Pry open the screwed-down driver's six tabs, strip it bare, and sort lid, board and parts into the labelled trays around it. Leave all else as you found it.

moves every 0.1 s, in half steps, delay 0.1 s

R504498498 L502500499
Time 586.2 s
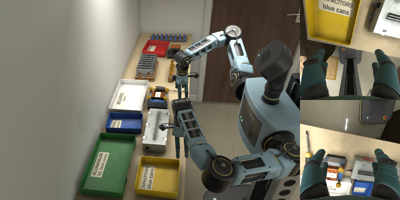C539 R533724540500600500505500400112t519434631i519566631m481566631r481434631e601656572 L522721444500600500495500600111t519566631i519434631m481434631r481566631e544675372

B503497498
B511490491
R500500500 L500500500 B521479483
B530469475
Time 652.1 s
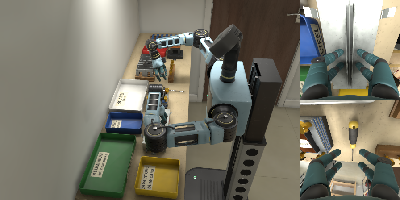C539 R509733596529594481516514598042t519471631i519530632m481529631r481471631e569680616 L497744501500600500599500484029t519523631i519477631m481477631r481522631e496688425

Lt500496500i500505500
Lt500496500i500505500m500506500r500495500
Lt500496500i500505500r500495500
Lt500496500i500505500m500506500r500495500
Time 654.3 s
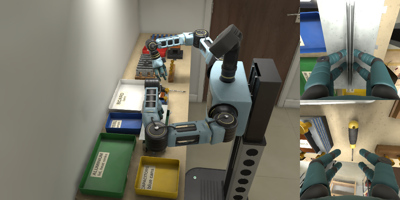C539 R509733596529594481516514598042t519471631i519530632m481529631r481471631e569680616 L492732496500600500599500484008t519512629i519488630m481488630r481512630e496683420

R503498497 L386496376
L377498367498500501500
L374498364
L374498364
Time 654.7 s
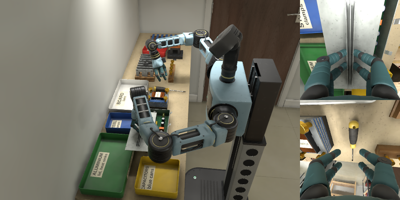C539 R509733596529594481516514598042t519471631i519530632m481529631r481471631e569680616 L474731479501600501599499484008t519512629i519488630m481488630r481512630e500684407

L380502368
L393516382
L409534399
L432548424
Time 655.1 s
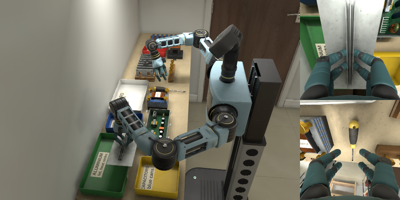C539 R509733596529594482516514598042t519471631i519530632m481529631r481471631e569680616 L455732460501600501599499484008t519512629i519488630m481488630r481512630e503684400

L453552447e500512500
L475540470
L489522485499498503500
hold
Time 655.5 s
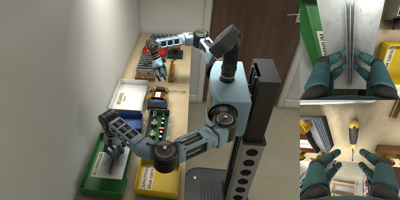C539 R509733596529594482516514598042t519471631i519530632m481529631r481471631e569680616 L446740450501600500599499484008t519512629i519488630m481488630r481512630e503686400

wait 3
L502498499
hold
L501500497
hold
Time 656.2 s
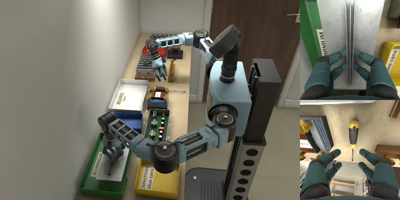C539 R509733596529594482516514598042t519471631i519530632m481529631r481471631e569680616 L445741449500600500599500485008t519512629i519488630m481488630r481512630e504686399

Lt500464472i500550442r500451444
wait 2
L503504497
L503516497500502500500
L502540495
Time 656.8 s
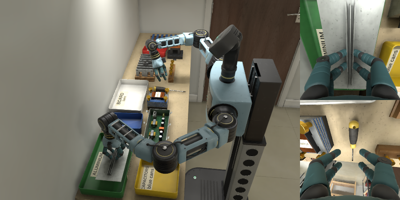C539 R509733596529594482516514598042t519471631i519530632m481529631r481471631e569680616 L445741449500600500599500485008t519512629i519488630m481488630r481512630e504687399

L503562497
L503570497
L502564499
L502548499
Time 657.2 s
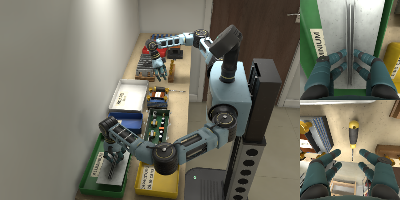C539 R509733596529594482516514598042t519471631i519530632m481529631r481471631e569680616 L445749449500600500599500484008t519512629i519488630m481488630r481512630e504690400

L502534499t500471482i500545460m500544462r500456462
Lt500489495i500519491m500518491r500481491
Lt500501500i500499500m500499500r500501500
Lt500503500i500497500m500497500r500503500
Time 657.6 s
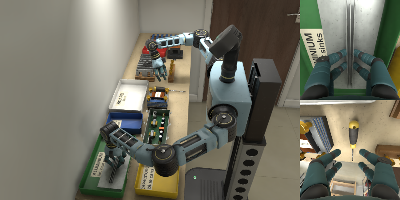C539 R509733596529594482516514598042t519471631i519530632m481529631r481471631e569680616 L445756449500600500599500484009t519513629i519488630m481487630r481513630e504692400

Lt500503500i500496500m500496500r500504500
hold
hold
Lt500501501i500497500m500497500r500502500
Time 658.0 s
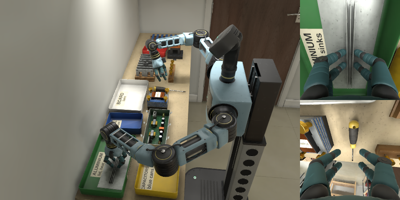C539 R509733596529594482516514598042t519471631i519530632m481529631r481471631e569680616 L445756449500600500599500484017t519517630i519483631m481483631r481517631e504692400

Lt500502501i500497500r500502500
Lt500503501r500502500
Li500498500m500498500r500502500
hold
hold
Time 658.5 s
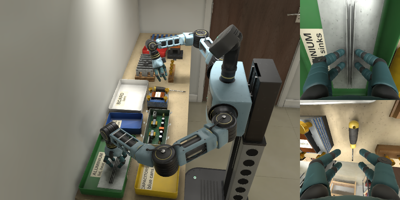C539 R509733596529594482516514598042t519471631i519530632m481529631r481471631e569680616 L445757449500600500599500484024t519520631i519480631m481480631r481520631e504692400

hold
L504482498t500501500
L504460498r500501500
L502428499
L504400498
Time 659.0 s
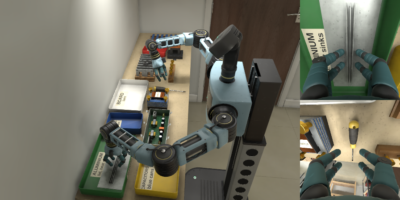C539 R509733596529594482516514598042t519471631i519530632m481529631r481471631e569680616 L445753449500600500599500484025t519521631i519480631m481479631r481521631e504692400

L511386506501500502500
L525386515500500504500
L547408531501500506500
L573436548501500511500
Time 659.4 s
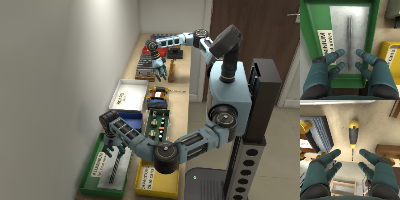C539 R509733596529594482516514598042t519471631i519530632m481529631r481471631e569680616 L447737450498600500599502484025t519521631i519479631m481479631r481521631e504686398

L602464568502500514500
L624482584502500519500
L639494592504500522500e507494490
L645498594504500522500e497494503
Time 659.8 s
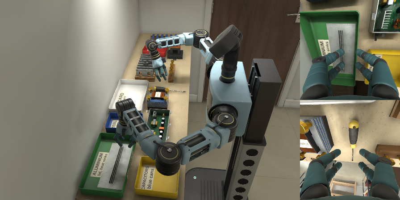C539 R509733596529594482516514598042t519471631i519530632m481529631r481471631e569680616 L461731460490599501598510484025t519521631i519479631m481479631r481521631e506683395

L635500588505500520500e490492516
L618502575505500515500
L588502557505500511500
L561502538503500507500
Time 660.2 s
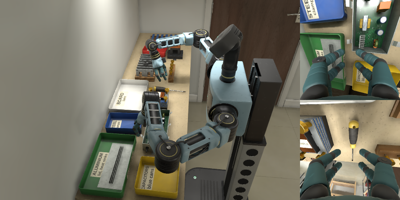C539 R509733596529594482516514598042t519471631i519530632m481529631r481471631e569680616 L481730474478598502596522485025t519521631i519479631m481479631r481521631e505682396

L536502521
hold
hold
L504500500
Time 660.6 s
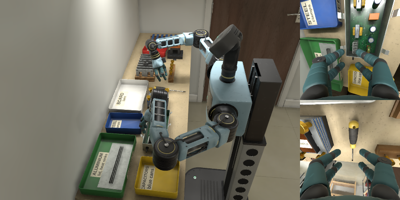C539 R509733596529594482516514598042t519471631i519530632m481529631r481471631e569680616 L487731477476597503596524485025t519521631i519479631m481479631r481521631e504682399

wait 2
L502516499
L502536499
L502566499
L502588499
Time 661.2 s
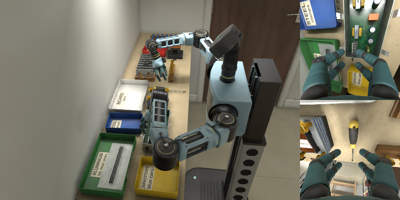C539 R509733596529594482516514598042t519471631i519530632m481529631r481471631e569680616 L487733478476597503596524485025t519521631i519479631m481479631r481521631e504683399

L502588499
L504576498
L504554498
L504538498
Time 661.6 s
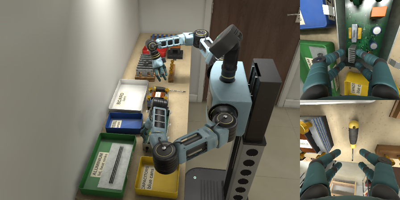C539 R509733596529594482516514598042t519471631i519530632m481529631r481471631e569680616 L487745478476597503596524485025t519521631i519479631m481479631r481521631e504689400

hold
hold
hold
Lt500496500i500504500m500504500r500496500
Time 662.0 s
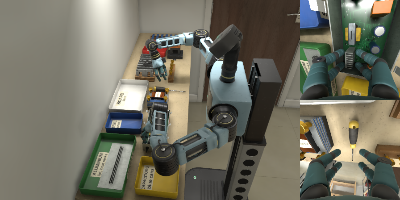C539 R509733596529594482516514598042t519471631i519530632m481529631r481471631e569680616 L487750478476597503596524485025t519521631i519479631m481479631r481521631e504691400

L501500497
Lt500496500i500504500m500504500
Lt500496500i500504500m500504500r500496500
Lt500496500i500505500m500504500r500496500
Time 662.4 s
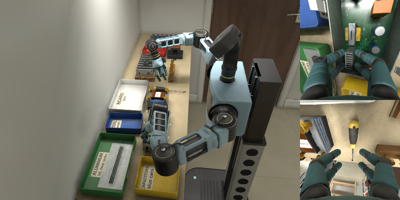C539 R509733596529594482516514598042t519471631i519530632m481529631r481471631e569680616 L487750478476597503596524485018t519517631i519482631m481482631r481518631e504691400

Lt500501500i500499500m500499500r500496500
Lt500492497i500512495m500512495r500489496
Lt500475487i500537477m500537478r500465479
Lt500463474i500551453m500550454r500452455
Lt500461469i500551444m500551445r500450446
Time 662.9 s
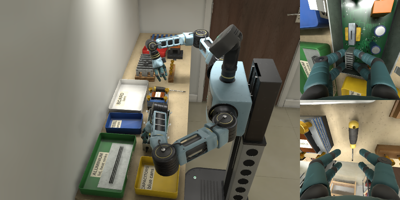C539 R509733596529594482516514598042t519471631i519530632m481529631r481471631e569680616 L487751478476597503596524485012t519514630i519485631m481485630r481514630e504691400

Lt500462470r500451447
Lt500463471r500451448
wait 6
L501496497
hold
hold
L501490497
L501484497
L501470497
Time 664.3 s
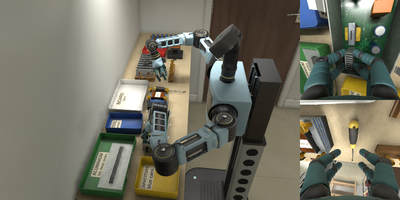C539 R509733596529594481516514598042t519471631i519530632m481529631r481471631e569680616 L487751478477597503596523485010t519512629i519486630m481486630r481513630e504691400

L501456497
L502430499
L499404498
L490400498
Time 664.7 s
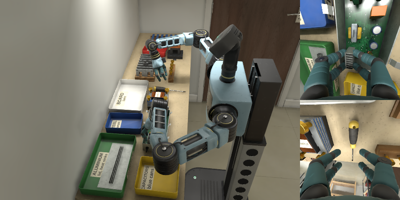C539 R509733596529594482516514598042t519471631i519530632m481529631r481471631e569680616 L487743478476597504596524485010t519512629i519486630m481486630r481513630e504688399

L475414498
L442444498501500497500
L407470499t500464472
L367486498500500496500
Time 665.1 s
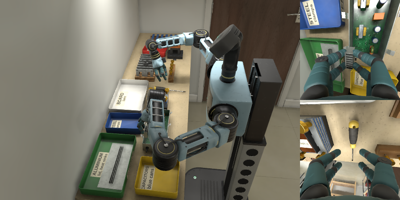C539 R509733596529594482516514598042t519471631i519530632m481529631r481471631e569680616 L481730478477597504596523485010t519512629i519486630m481486630r481513630e503683400

L335496497500500496500
L318498496500500496500
L311500497500500496500
L326504494
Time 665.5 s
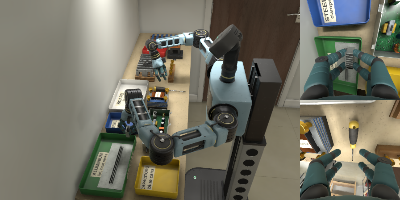C539 R509733596529594482516514598042t519471631i519530632m481529631r481471631e569680616 L457729478481598504597520485010t519512629i519486630m481486630r481513630e501683406

L348510495499500498500
L386526495
L421538497
L456534496
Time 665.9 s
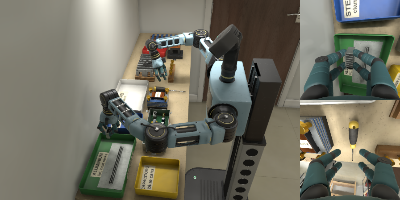C539 R509733596529594482516514598042t519471631i519530632m481529631r481471631e569680616 L434731478484599503597517485010t519512629i519486630m481486630r481513630e496683420

L479522497
hold
hold
hold
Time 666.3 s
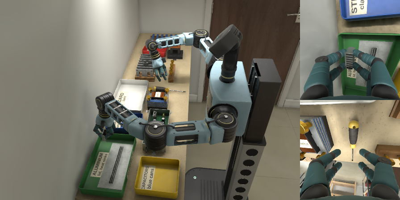C539 R509733596529594482516514598042t519471631i519530632m481529631r481471631e569680616 L430735478483598503597518485010t519512629i519486630m481486630r481513630e496685424

L501500497
hold
L502508499
L502520499499500498500
L503546501t500464473m500550444
L502570499
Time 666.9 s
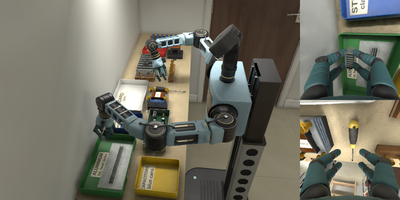C539 R509733596529594482516514598042t519471631i519530632m481529631r481471631e569680616 L429736478482598503597518485010t519512629i519486630m481486630r481513630e496685424

L504580498
L504572498
L504554498
L504536498t500471482i500545462m500545462r500457464
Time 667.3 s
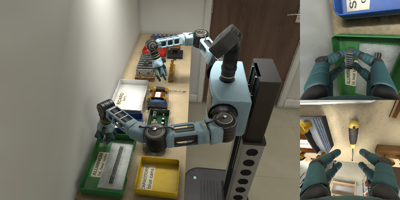C539 R509733596529594482516514598042t519471631i519530632m481529631r481471631e569680616 L429747478483599503597517485010t519512629i519486630m481486630r481513630e496690425

L504522498t500489495i500519491m500519491r500482491
Lt500501500i500499500m500499500r500501500
Lt500503500i500497500m500497500r500503500
L501500497i500497500m500497500r500503500
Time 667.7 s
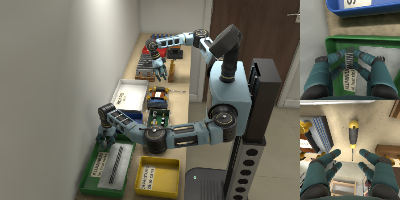C539 R509733596529594481516514598042t519471631i519530632m481529631r481471631e569680616 L430752479483599503597517485013t519514629i519485630m481485630r481515630e496692426

Lt500501500
Lt500501500
hold
hold
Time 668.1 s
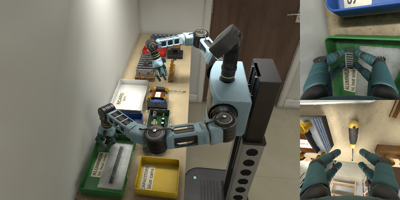C539 R509733596529594482516514598042t519471631i519530632m481529631r481471631e569680616 L429752479483599503597517485018t519516629i519482631m481482630r481517630e496692426

hold
Li500499500m500499500r500501500
Lt500502501i500498500m500498500r500502500
L504500498t500503501
Lt500503501m500498500r500502500
Lr500502501
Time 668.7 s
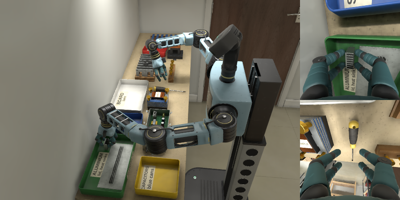C539 R509733596529594482516514598042t519471631i519530632m481529631r481471631e569680616 L429752479483599503597517485022t519519630i519480631m481481630r481519630e496692426

Li500499501m500499501
hold
Li500499500
Lt500501500
L503496497
L503478497
L503456497
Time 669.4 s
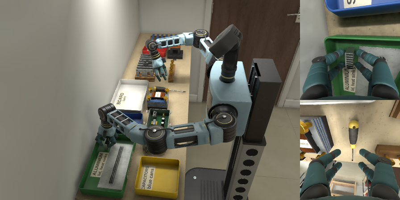C539 R509733596529594482516514598042t519471631i519530632m481529631r481471631e569680616 L430752479483599503597517485026t519521631i519479631m481479631r481521631e496692426

L504424498
L508402503
L525408515
L542426529
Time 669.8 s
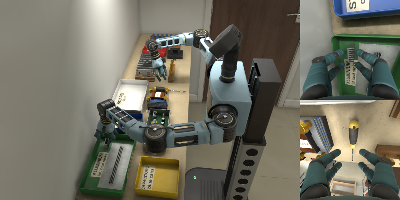C539 R509733596529594482516514598042t519471631i519530632m481529631r481471631e569680616 L430743479483599503597517485026t519521631i519479631m481479631r481521631e496688425

L571456549501500502500
L596478570
L622490589502500504500
L639496601500500504500e498494519
